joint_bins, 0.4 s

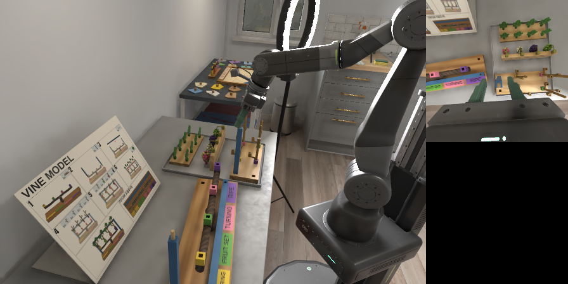R joints 48 10 96 6 55 -17, 313 -351 257, 29 -19 -94, -56 -83 -1, 46. Torso joints 408. Base. Camera 742 434 692, -34 -79 -51, -93 37 4

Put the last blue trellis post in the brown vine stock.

130 130 131 129 123 125 108 128 128 128 128
